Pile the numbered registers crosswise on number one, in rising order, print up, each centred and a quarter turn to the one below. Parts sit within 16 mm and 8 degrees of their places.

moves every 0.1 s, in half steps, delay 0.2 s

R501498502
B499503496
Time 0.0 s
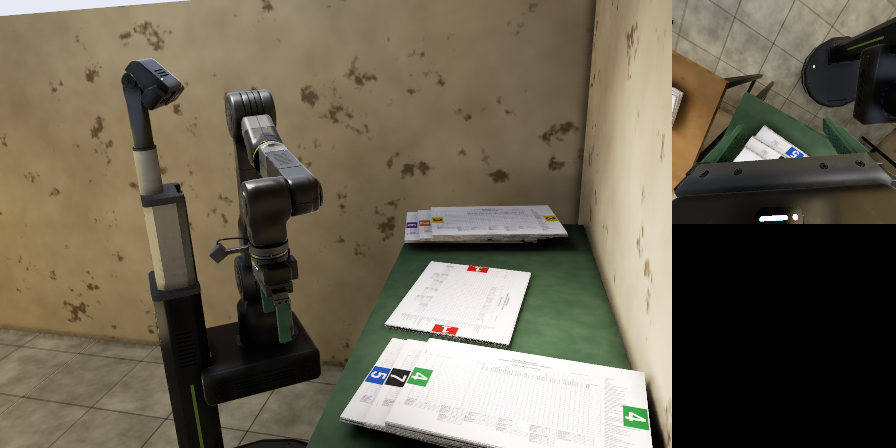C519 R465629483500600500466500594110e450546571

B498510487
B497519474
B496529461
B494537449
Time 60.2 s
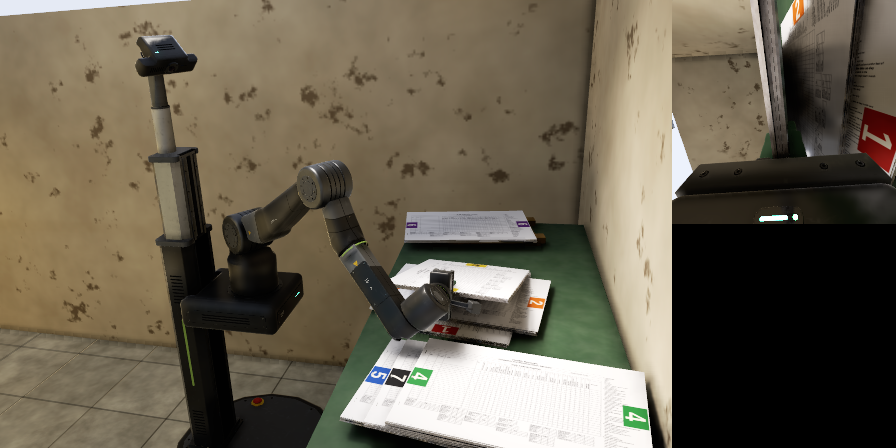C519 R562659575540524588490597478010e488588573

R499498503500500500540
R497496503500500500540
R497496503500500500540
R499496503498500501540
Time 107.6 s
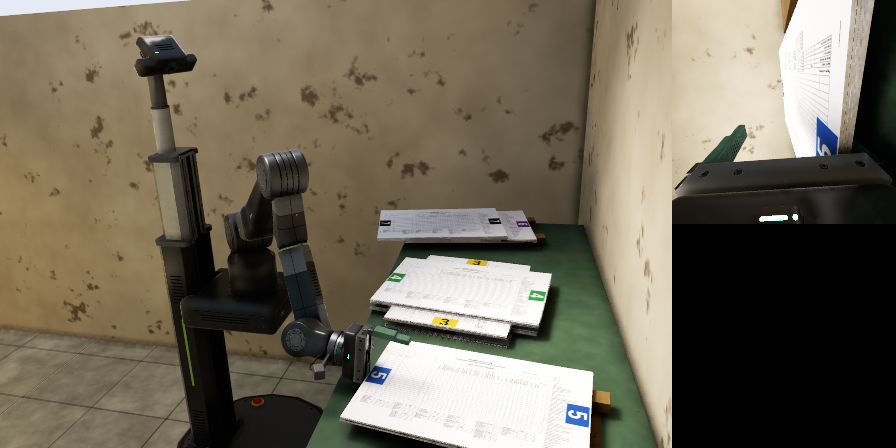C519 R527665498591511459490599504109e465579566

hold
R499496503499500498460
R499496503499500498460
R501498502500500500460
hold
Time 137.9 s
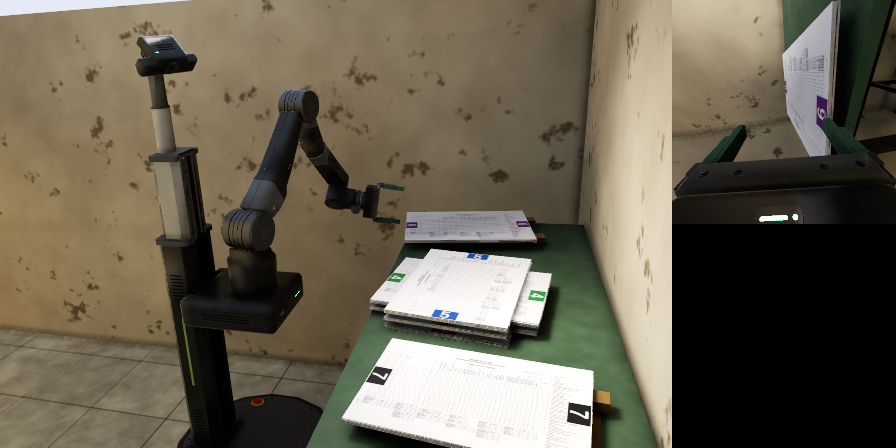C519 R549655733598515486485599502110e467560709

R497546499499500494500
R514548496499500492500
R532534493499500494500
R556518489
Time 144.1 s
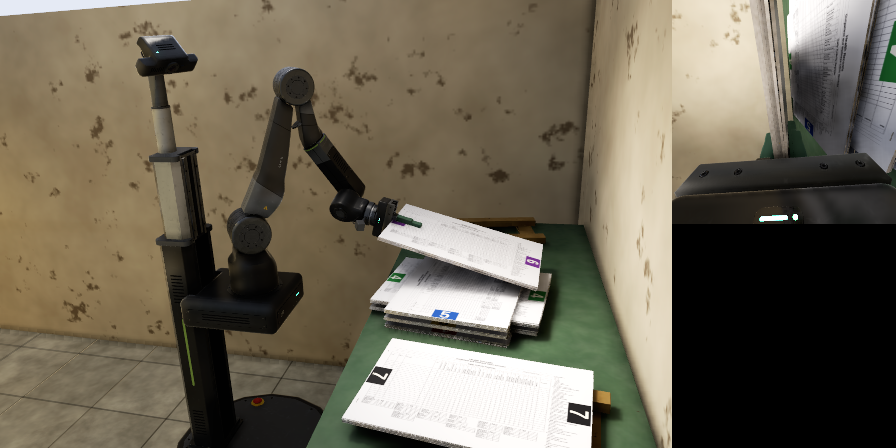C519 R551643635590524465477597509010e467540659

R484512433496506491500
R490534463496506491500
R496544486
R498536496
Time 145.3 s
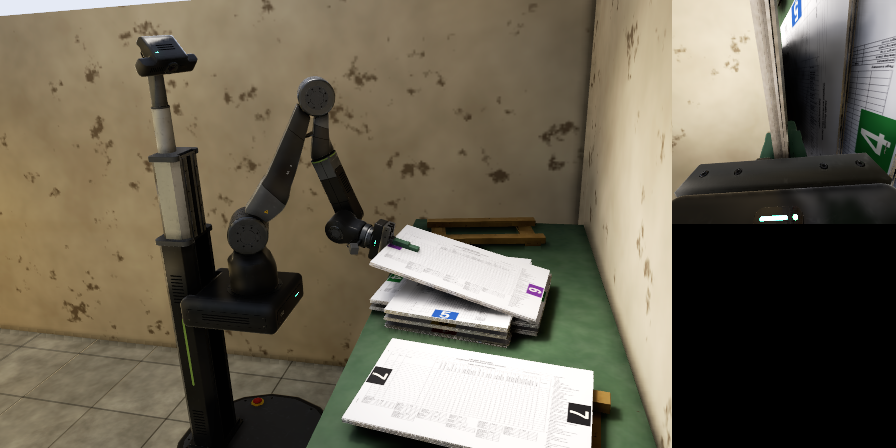C519 R547652616588523458479597510010e483547652

R497498499500500500540
R497498499500500500540
R496498500501500502540
hold
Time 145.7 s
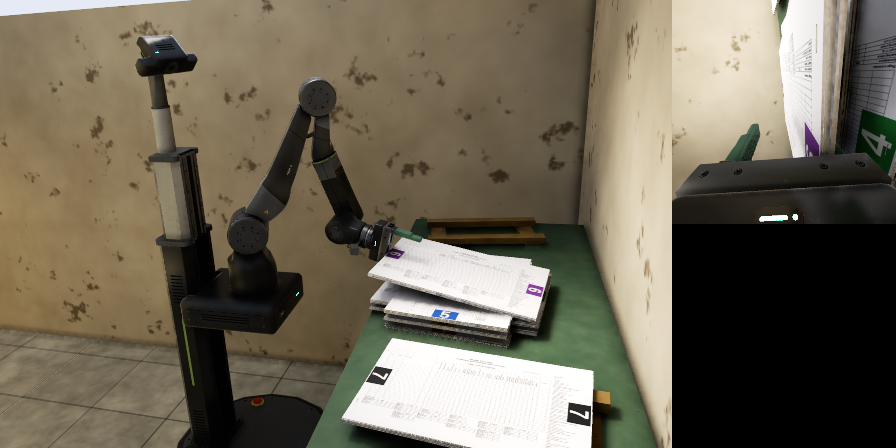C519 R547652616589522459480598509081e484547652

hold
hold
R497498497502504504500
R494500492505510511500
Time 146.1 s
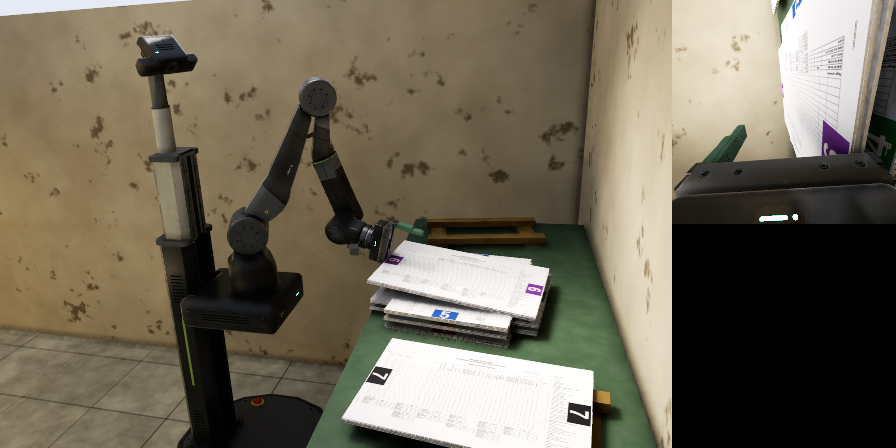C519 R547652616589522459480598509110e484547652

R494502487509516516500
R490506482511522521500
R492506482514524522500
R492506482516524521500
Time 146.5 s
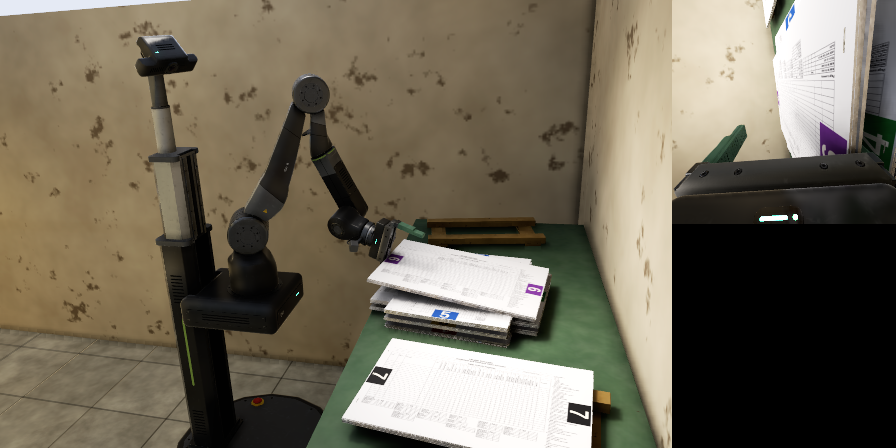C519 R547653614582530452474595515110e479545652

R492506482516524521500
R492506482519524522500
R494504485517522519500
R494502487515518513500
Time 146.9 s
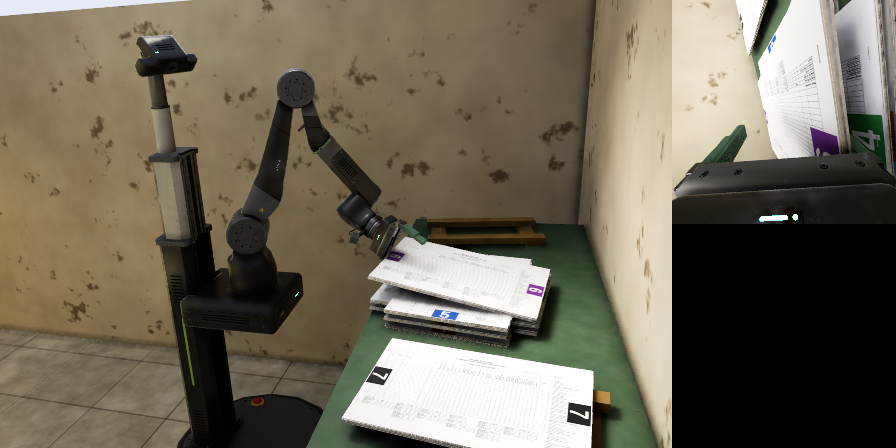C519 R545655610567548443464588531110e470540648

R496502491511512510500
R496500495
R486504504
R470510511
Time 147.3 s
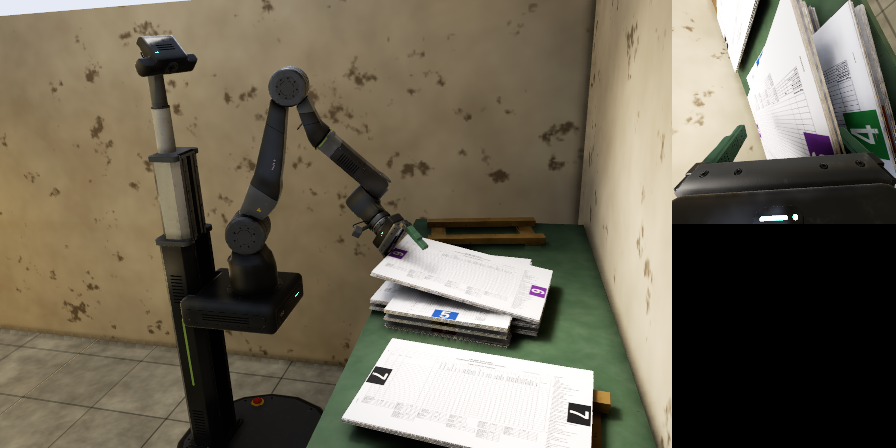C519 R544656608556558441460581542110e466539645

R458512518
R454510520
R451506522
R449500522
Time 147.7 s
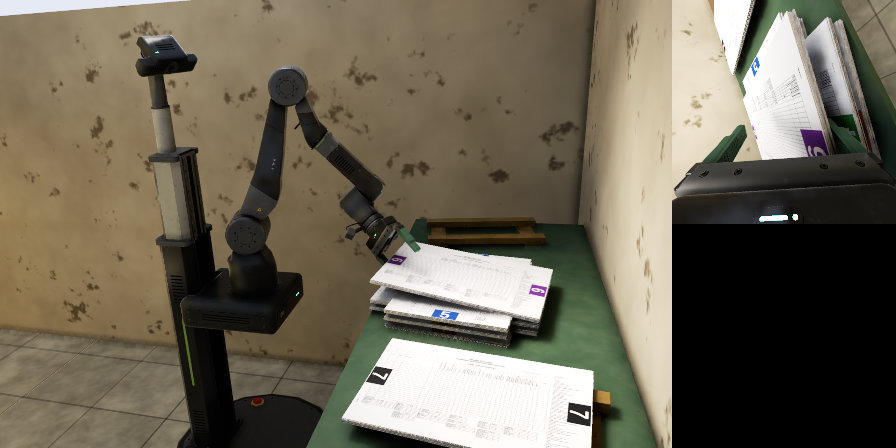C519 R538658610556558441460581542110e465538646

R454490520
R463474516
R473458512
R480450509
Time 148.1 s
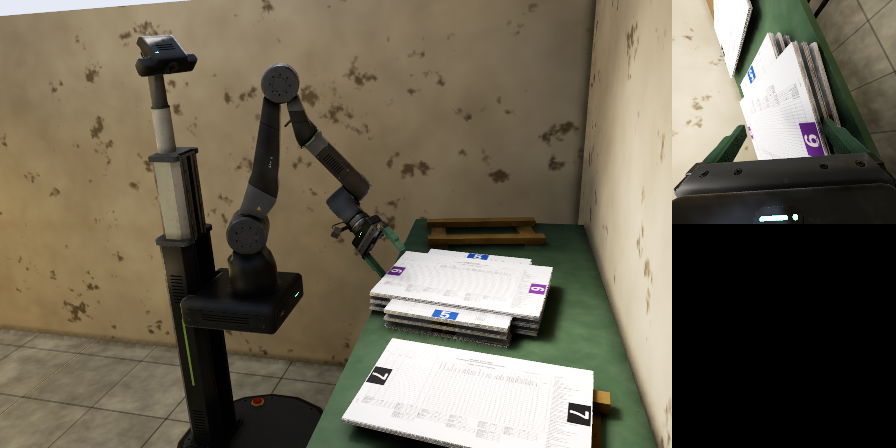C519 R529657615556558441460581542110e460537648

R489458505
R496478502
hold
hold
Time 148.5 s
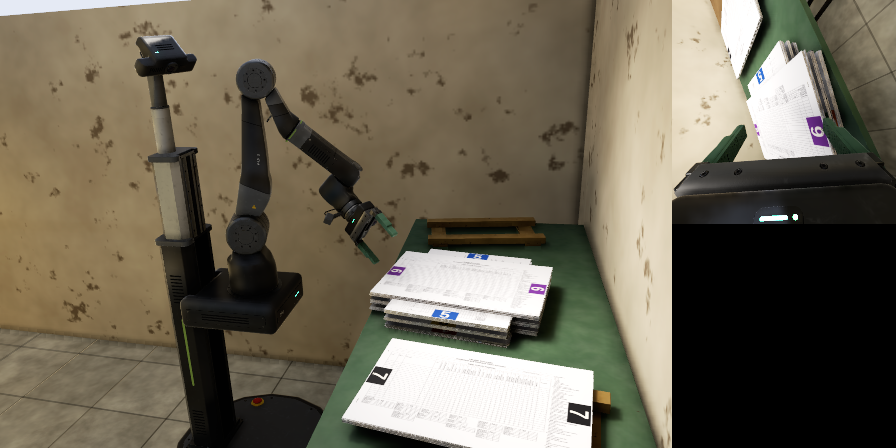C519 R525648616555559441460581543110e445533647

hold
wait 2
R500502500
hold
hold
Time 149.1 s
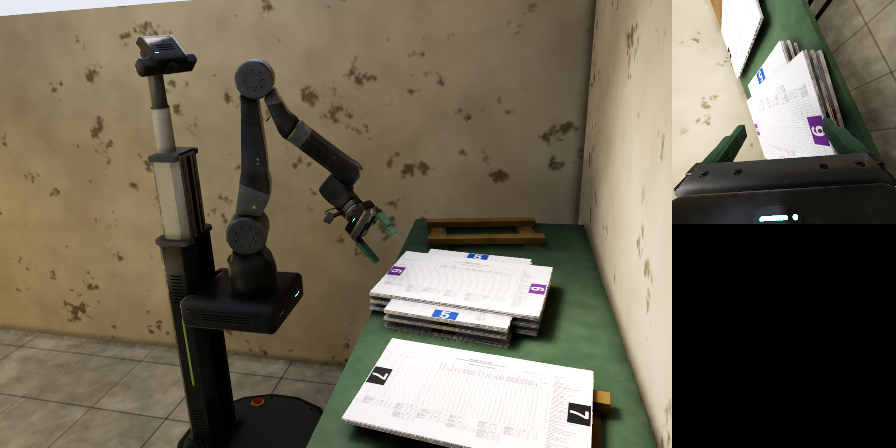C519 R525648616555559441460581543110e444533647

hold
R494498472497498497500
R490498441495494493500
R485496415492492492500
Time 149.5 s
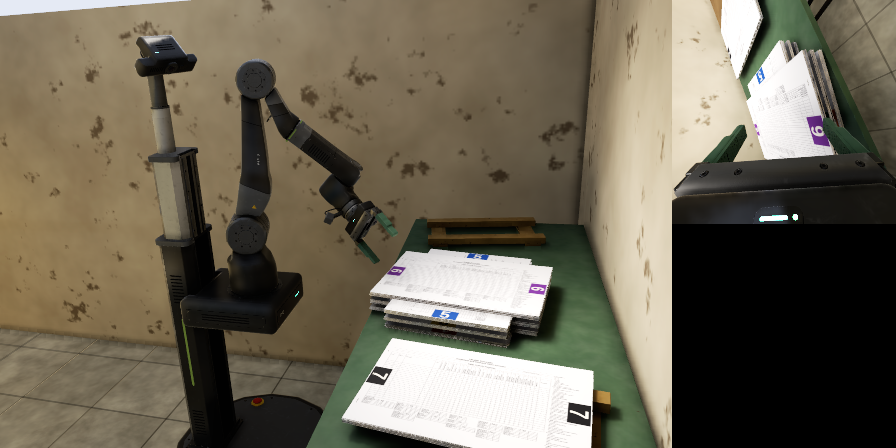C519 R525648616556559441460581543110e444533647

R482496403492490491500
R480496395492490491500
R479494396490490491500
R479494398490490491500
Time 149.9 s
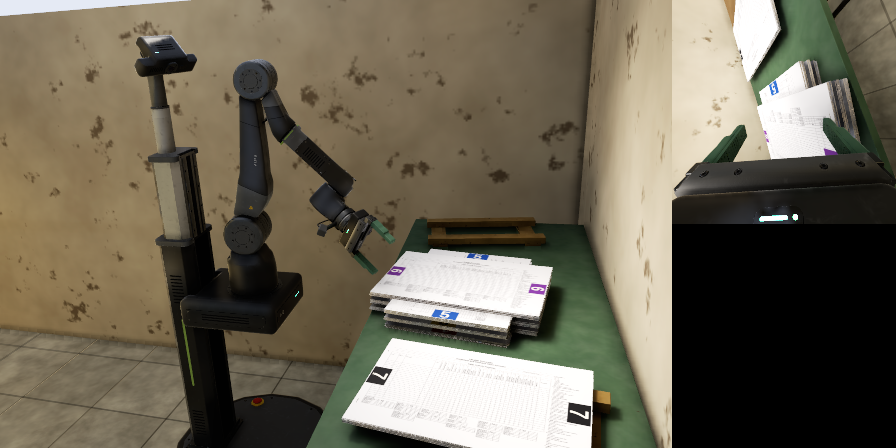C519 R522648597563552442462586535110e444533644

R482496399491490489500
R482496399491490489500
R480496400491490489500
R479496398493490488500
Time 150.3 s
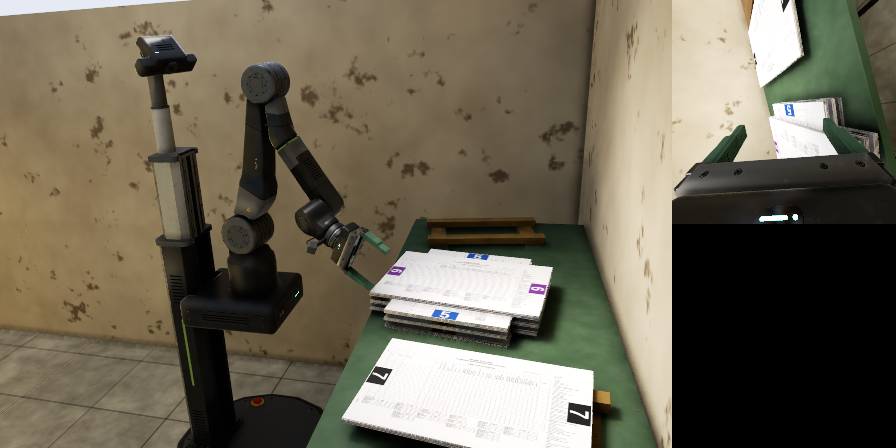C519 R518647575571544445465590527110e452535637

R479496398493488488500
R479496398493488488500
R477496399493490488500
R477496399493490488500
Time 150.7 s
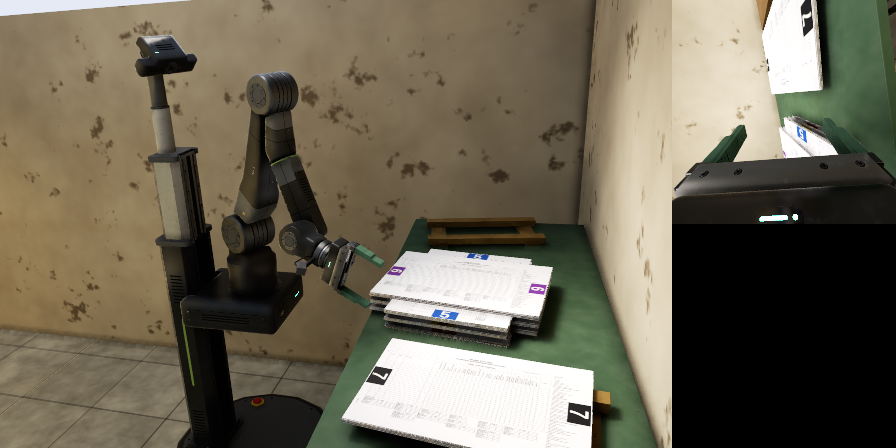C519 R514646552579535449471594519110e458540618

R477496399493490488500
R478498400493490488500
R479498402493490488500
R481508406493490490500
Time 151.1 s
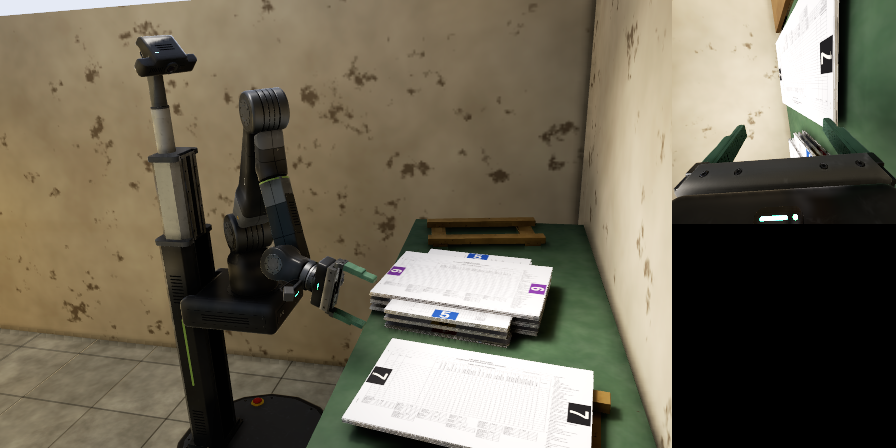C519 R509646530585525454478597512110e454547597

R480520415495490489500
R486536443497494493500
R492546473498498496500
R499532494
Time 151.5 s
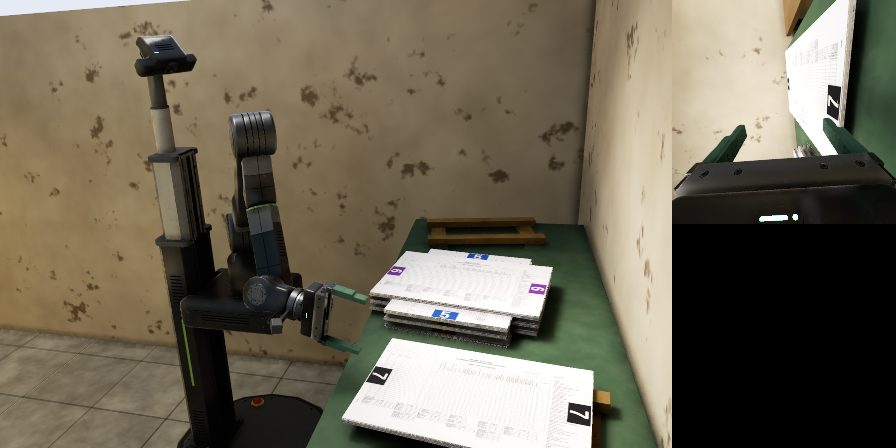C519 R505649510590517460485599507110e449558579

R500512500
hold
hold
hold
hold
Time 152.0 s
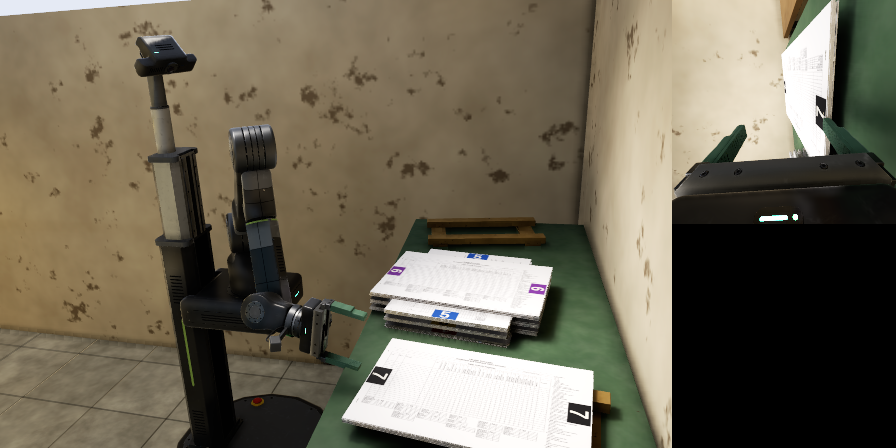C519 R504655508590516460486599507110e449565572

hold
R502496504
hold
R499498503
hold
R499502503
R499520503498500496500
R499542503497500493500
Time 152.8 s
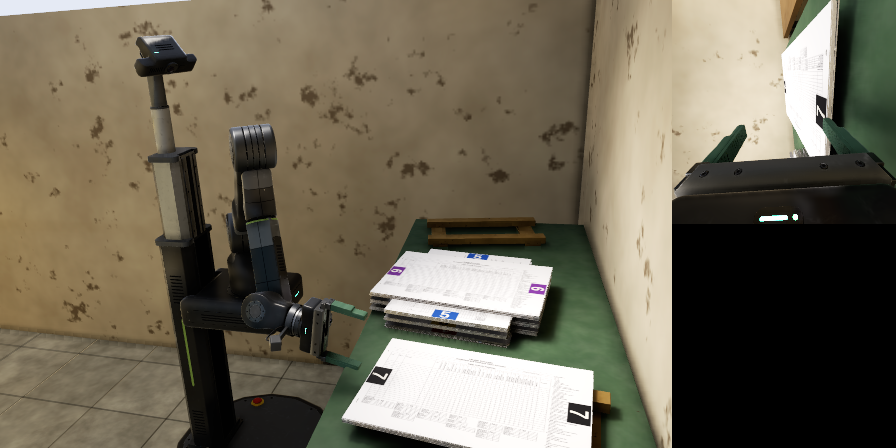C519 R505655508590516460486599507110e449564572

R511548495497500493500
R528536490498500495500
R551518482
R567506473
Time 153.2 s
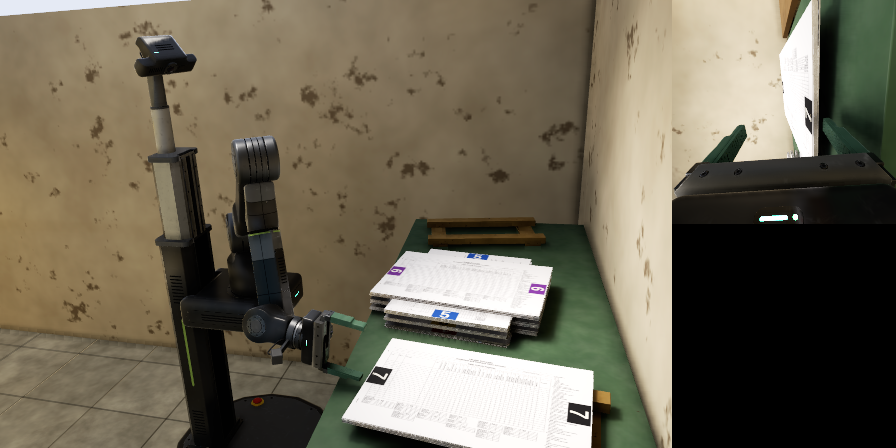C519 R505662507591512460489599505110e451572566

R572500471
R567498473
R554496479
R541498484
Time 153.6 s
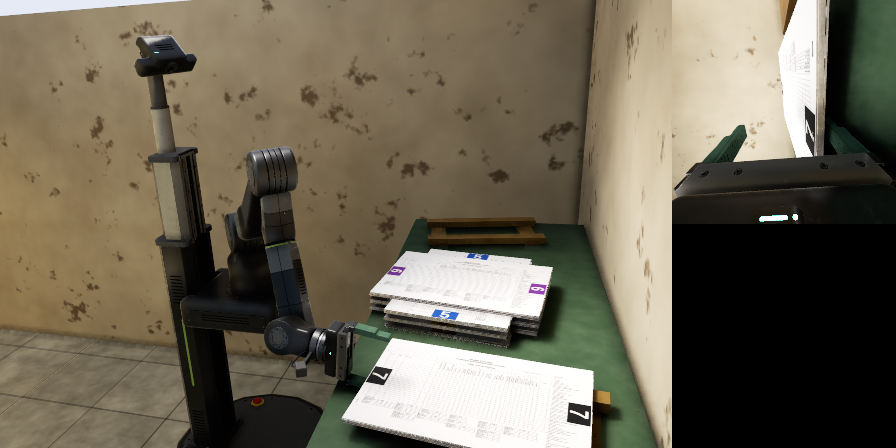C519 R519665502591510460491599505110e460577565

R523498492
hold
hold
R501496502497500499460
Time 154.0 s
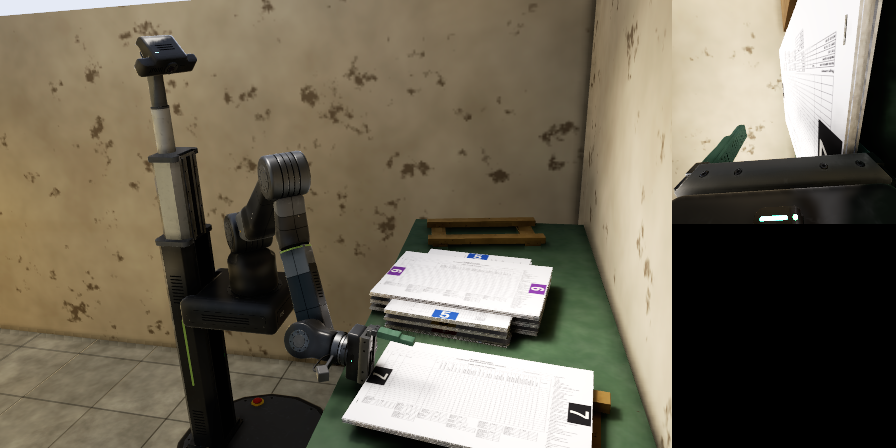C519 R528665498591511460490599505110e466580565

R501496502498500501460
R501498502500500500460
R500498500499500498460
R500494500499500498460
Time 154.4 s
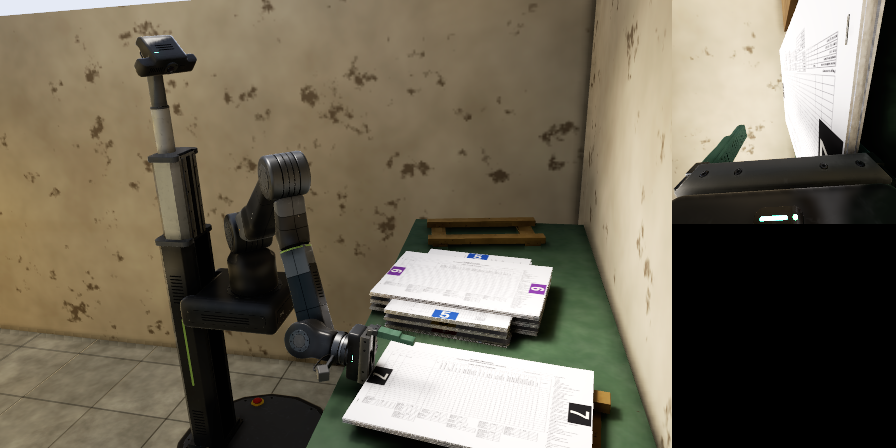C519 R528665498591511460490599504107e466580566

R499494503500500500460
R499494503501500502460
R499496503501500502460
R499496503500500500469
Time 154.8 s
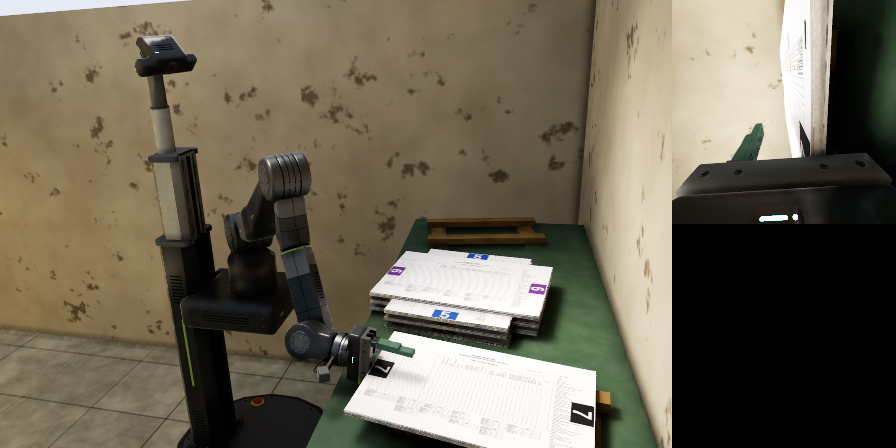C519 R528665498591510460491600504048e466580565

hold
R499494503
R499478503500500500500
R499458503
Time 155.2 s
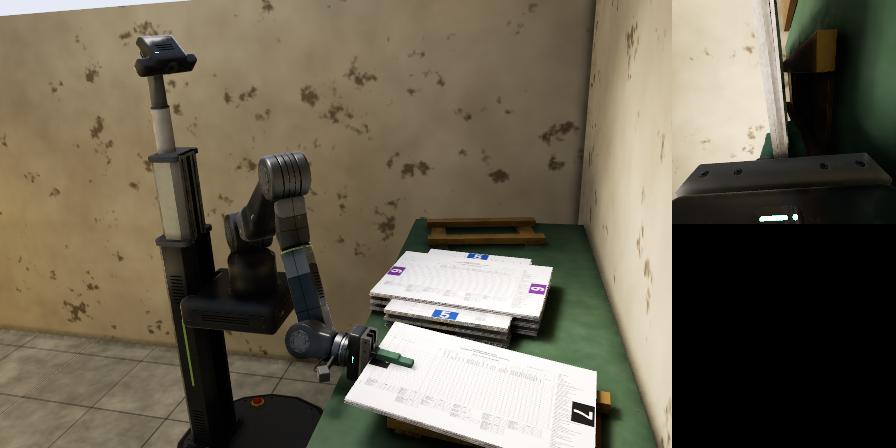C519 R528665498591510460490599504010e466580565

R499436503499500498500
R496422502498500495500
R498420501494500487500
R501438502
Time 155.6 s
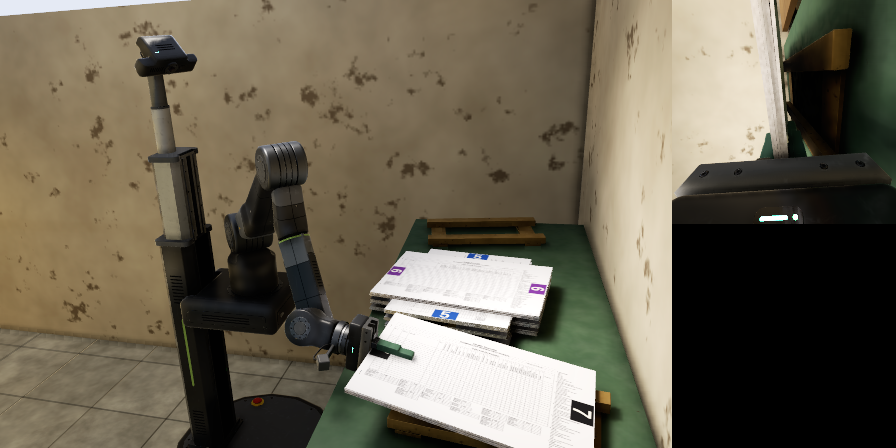C519 R528659498590516461485599507010e464573570

R501464502
hold
hold
hold
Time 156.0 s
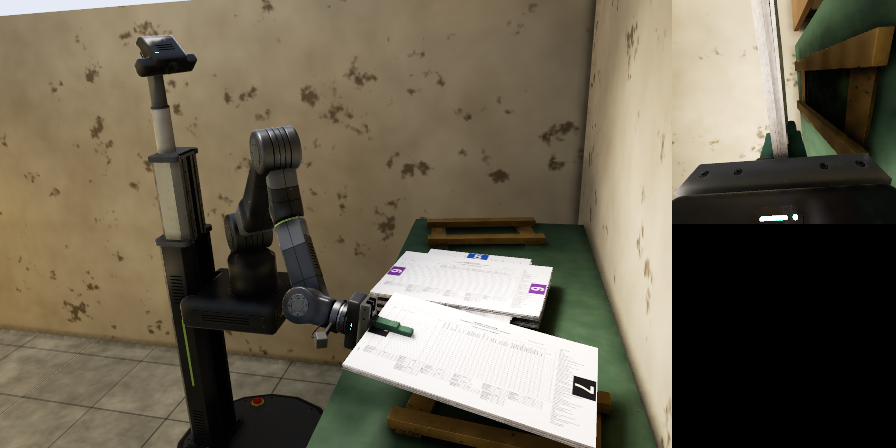C519 R528648498591515460486599506010e461566575

R501488517494492492500
R501486532497482493500
R498484546497472493500
R499484553496470491500
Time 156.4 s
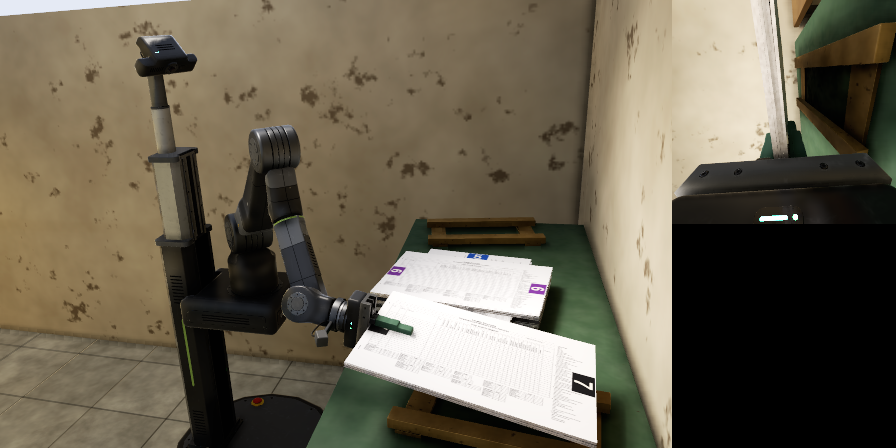C519 R529647500592516465485599506010e460566575

R506484559496468491500
R509484561496466491500
R512484562496466491500
R514484562499466492500
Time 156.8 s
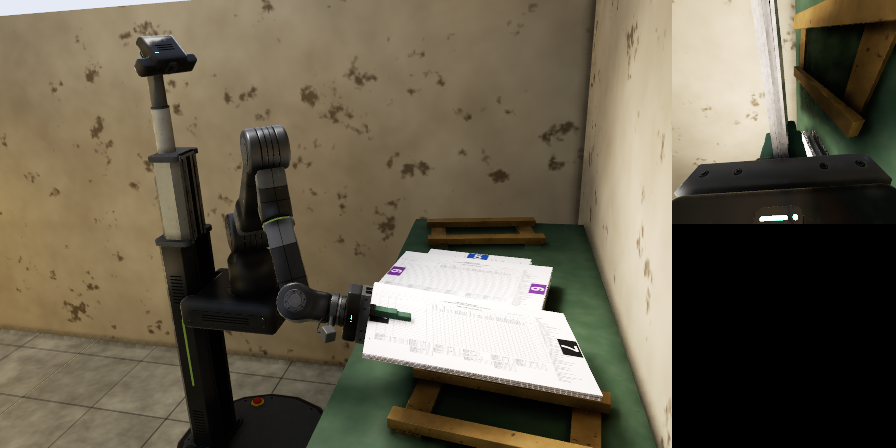C519 R529646512598518491482598502010e456566573

R518482562499466492500
R520482561500466491500
R525484561500466491500
R527486562500466491500
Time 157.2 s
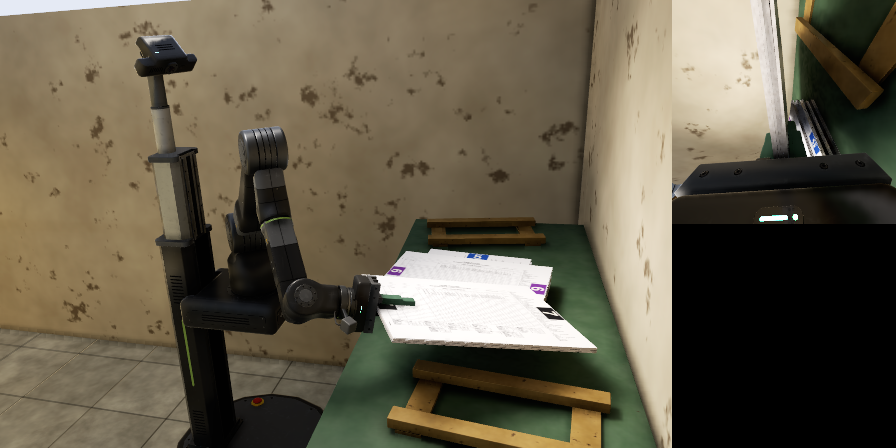C519 R533644525596520519480598496010e454566572

R531484565500466491500
R533484566502466490500
R534484568503466492500
R536486567503466492500
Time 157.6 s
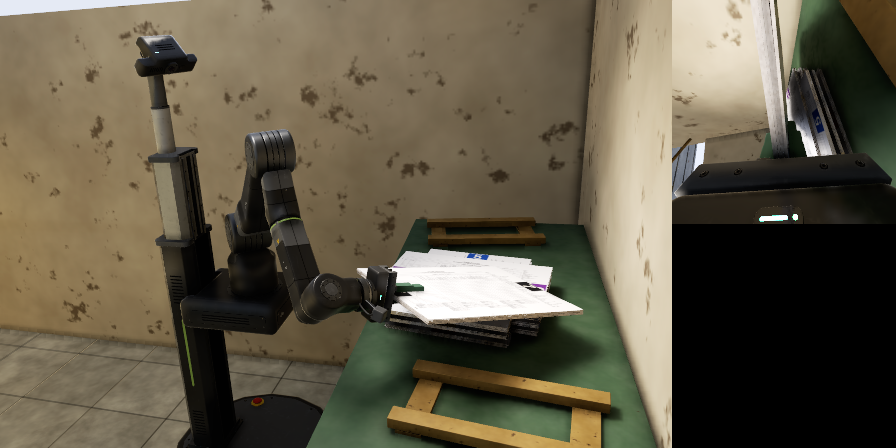C519 R539643538586522545481598489010e458568572

R539484570503466492500
R542484571504466494500
R545484574504466494500
R546484576504466494500
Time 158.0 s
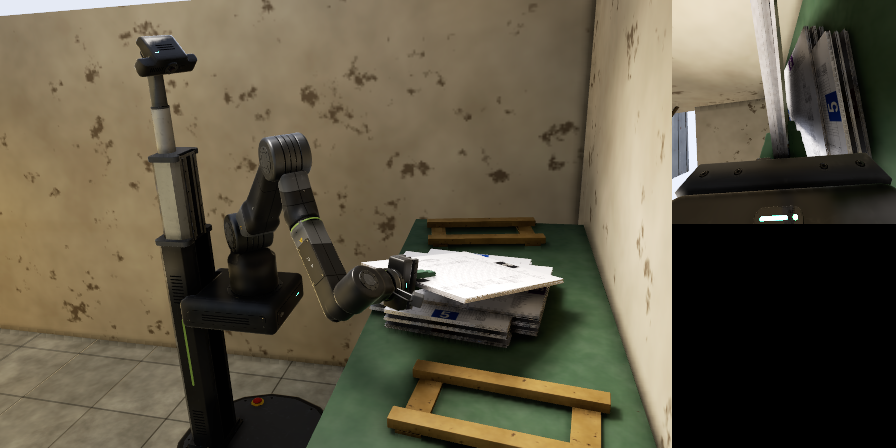C519 R548641553570524568484597483010e466571573

R546488576506466493500
R542494571507470495500
R531514552507480495500
R519534533507488495500
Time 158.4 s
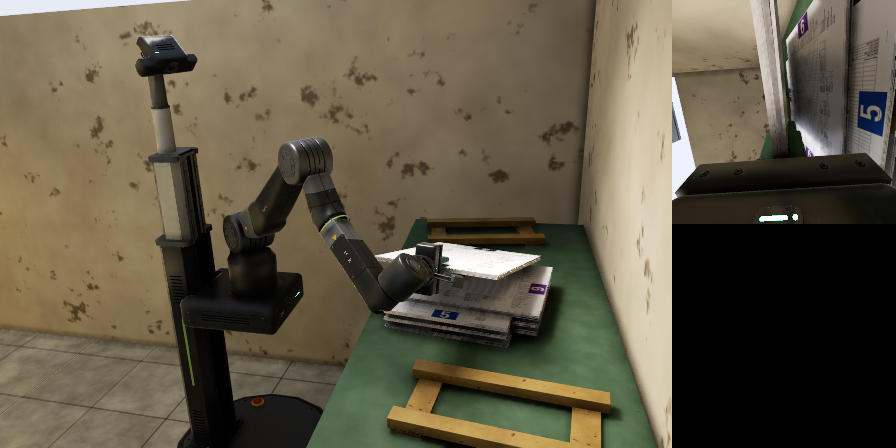C519 R558640569547526584488597477010e477575576

R506542515
R501536506
R499520503
hold
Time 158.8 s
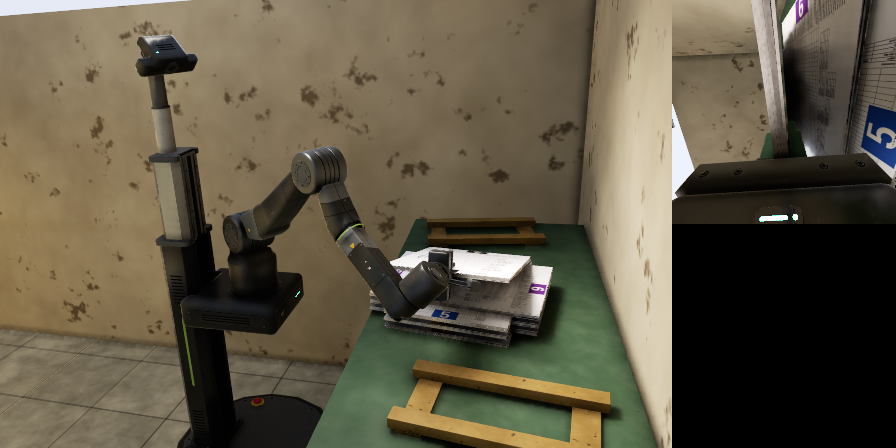C519 R562648575540525588490597477010e485580577

R499496503
hold
R499500503500500500540
R499500503500500500540
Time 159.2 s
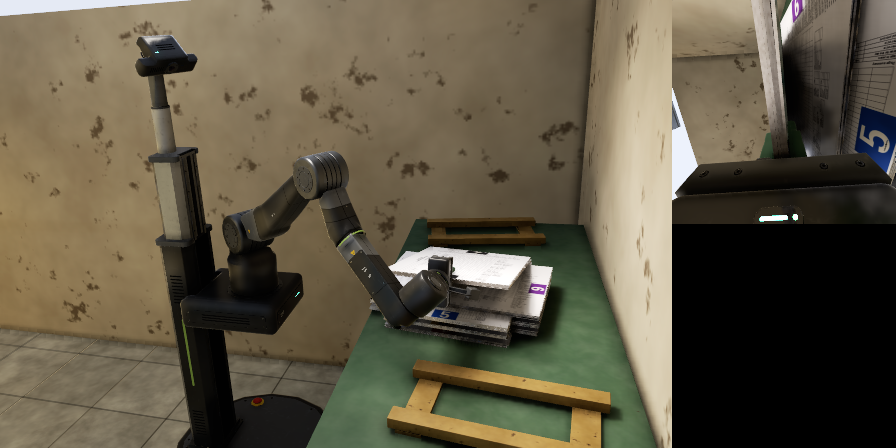C519 R562650575540523589491597479010e486583575

R499498503500500500540
R499498503500500500540
R499496503498500501540
R499496503498500501540
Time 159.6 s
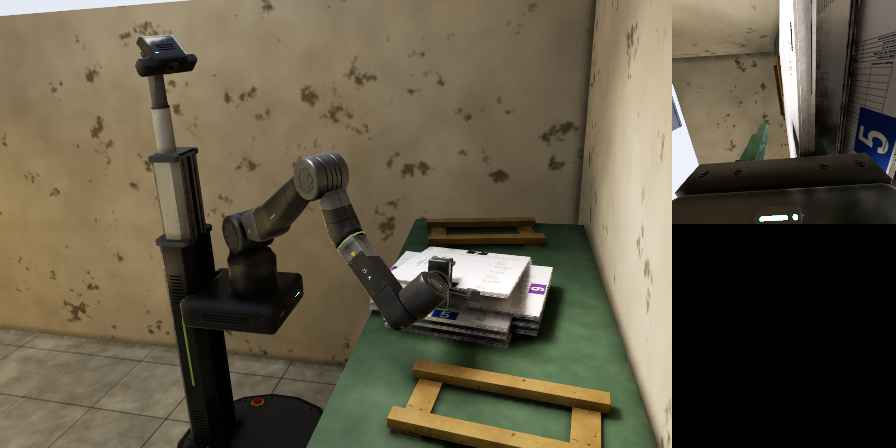C519 R562650575540522589491598480051e486584575

R497496503498500501540
R497498503498500501540
R498498501498500501523
hold
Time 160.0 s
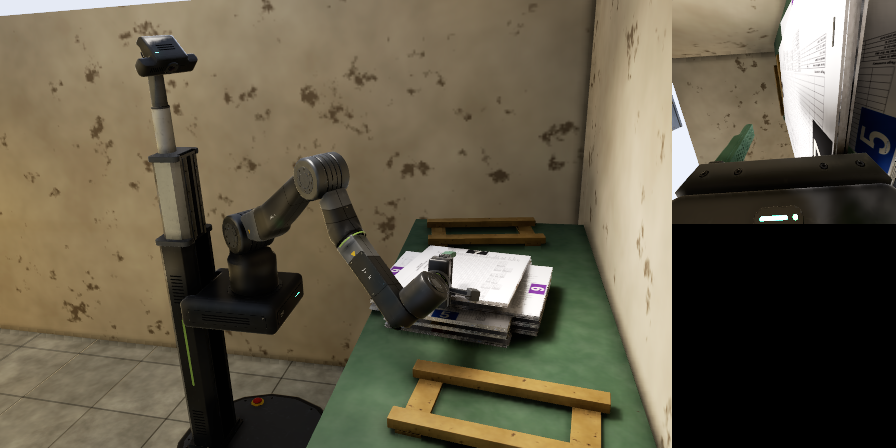C519 R562650575540522589491598480098e486584575

hold
R502498499493506503500
R508500499485514506500
R512502497480520509500
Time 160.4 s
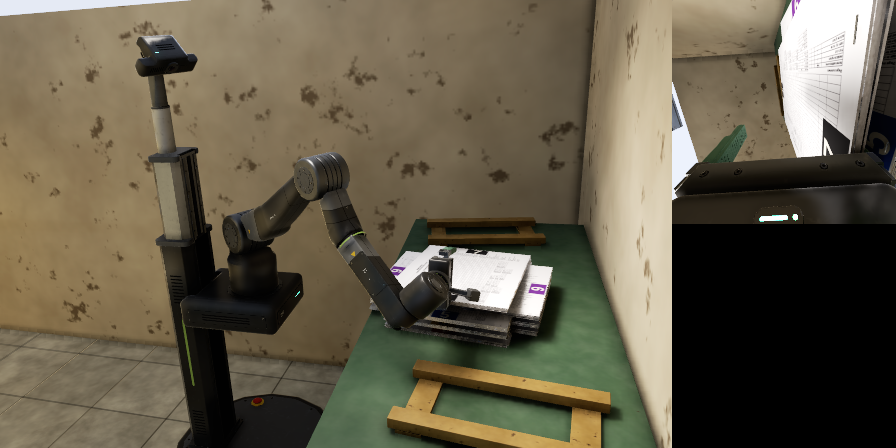C519 R562650575541522589490598480110e486584575

R515504495477522512500
R517504495476524515500
R517504495477524517500
R516504497478524519500
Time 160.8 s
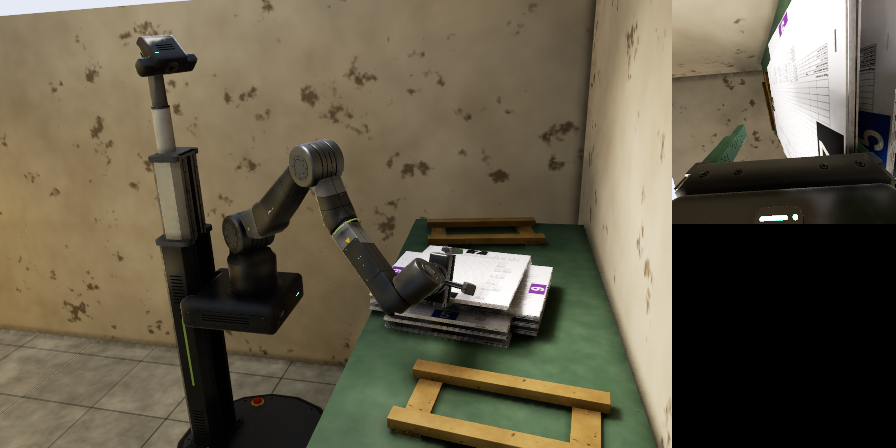C519 R565652574551537578480593469110e484577579

R514504498479524518500
R512502497482520514500
R509502496488516512500
R504500498492510508500
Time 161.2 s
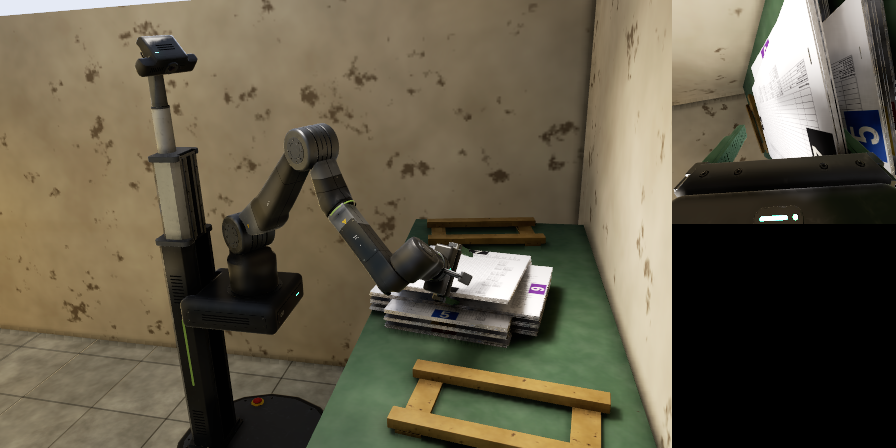C519 R569653573558553562463585461110e481569585

R498498496
R489502485
R483508470
R479510461
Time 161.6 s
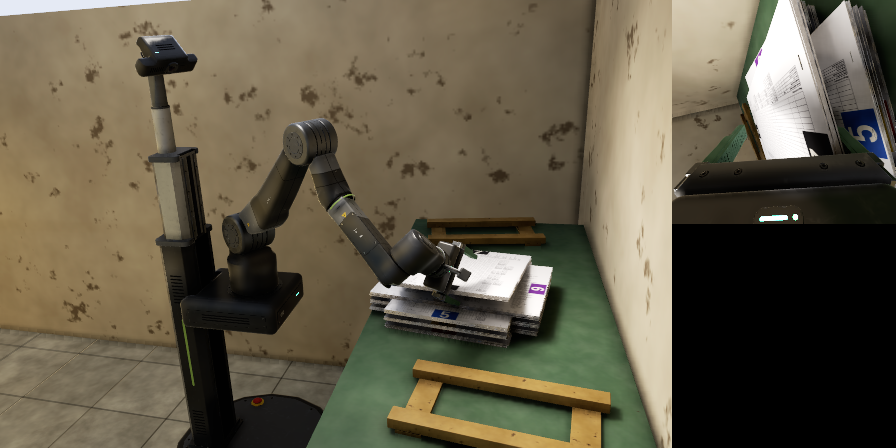C519 R570654572559558556458581460110e480566588

R478508459
R478504459
R478496459
R480488463
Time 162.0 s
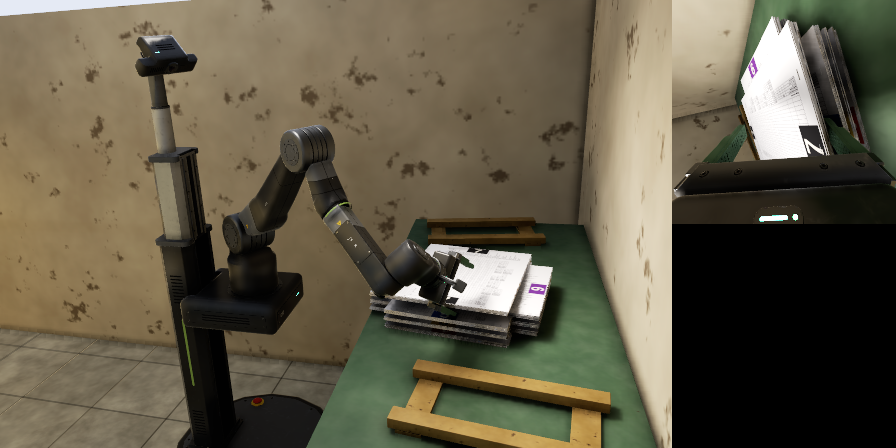C519 R566656563559558556458581460110e479569583

R484476468
R484450474
R485426476
R485414470
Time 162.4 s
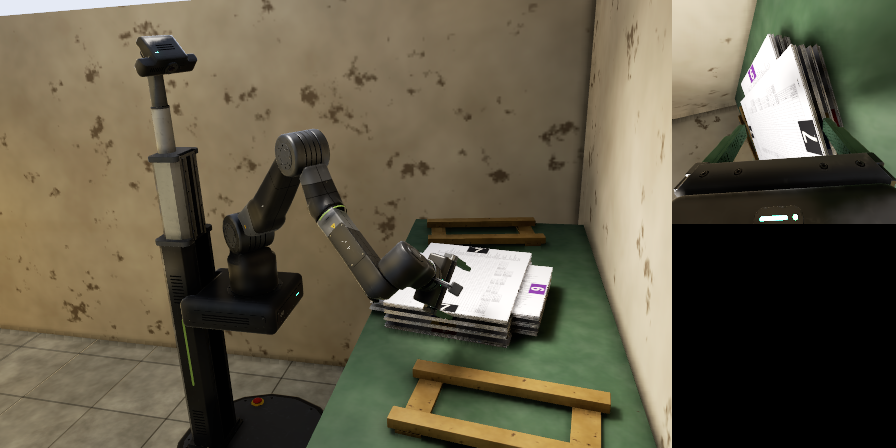C519 R562653555559558556457581460110e476570579

R481412462
R480414459
R478416459
R481428467
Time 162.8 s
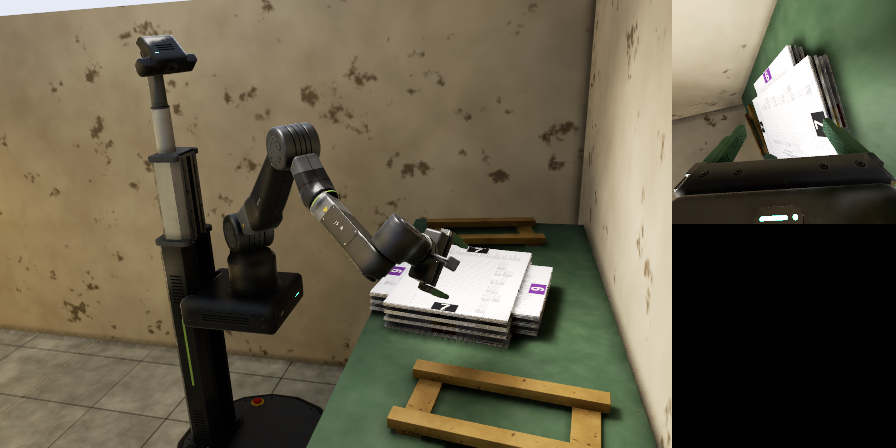C519 R558635547559559556457581460110e471566580

R487446475
R493472488
R497490497
hold
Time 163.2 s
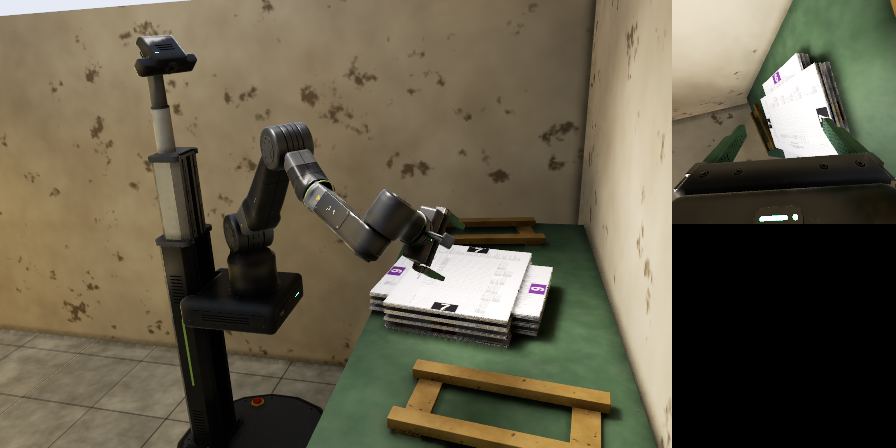C519 R555621540559559556457581460110e467566579

hold
hold
hold
hold
